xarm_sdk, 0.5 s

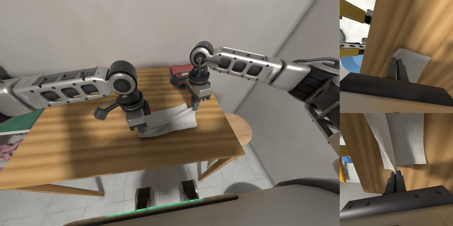R 416 -158 80, -13 -3 -99, 97 19 -14, 4. L 342 64 81, -6 0 -100, 98 19 -6, 5. Base. Head -8 52. Camera 114 -10 446, 61 -9 -79, -14 -99 0
right.set_servo_cartesian([415.5, -158.1, 80.3, -172.2, 0.0, 100.9])
right.set_gripper_position(29)
left.set_servo_cartesian([341.6, 64.4, 80.7, -176.7, -0.4, 100.7])
left.set_gripper_position(35)
base.move(0.0, 0.0, 0.0)
head.move(-8.0, 52.0)

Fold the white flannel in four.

right.set_servo_cartesian([423.8, -157.3, 73.4, -170.2, 0.0, 101.0])
right.set_gripper_position(0)
left.set_servo_cartesian([342.7, 64.8, 70.3, -174.5, -0.5, 100.7])
left.set_gripper_position(31)
base.move(-0.1, 0.0, 0.0)
